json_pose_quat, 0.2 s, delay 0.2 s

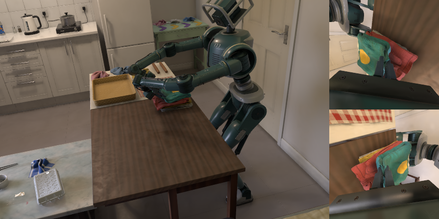R 465 -99 880, -71 7 -70, -71 -11 70, 7. L 452 22 877, -65 -27 -71, 71 10 -69, 6. Base. Camera 583 1616 1656, -7 -88 -48, -99 13 -9
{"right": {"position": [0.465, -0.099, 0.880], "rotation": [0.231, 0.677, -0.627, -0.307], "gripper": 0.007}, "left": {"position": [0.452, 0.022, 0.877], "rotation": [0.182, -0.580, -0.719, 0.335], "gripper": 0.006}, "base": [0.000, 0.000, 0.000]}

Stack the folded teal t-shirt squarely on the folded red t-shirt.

{"right": {"position": [0.470, -0.098, 0.868], "rotation": [0.232, 0.679, -0.626, -0.306], "gripper": 0.005}, "left": {"position": [0.458, 0.023, 0.867], "rotation": [0.182, -0.580, -0.720, 0.335], "gripper": 0.004}}
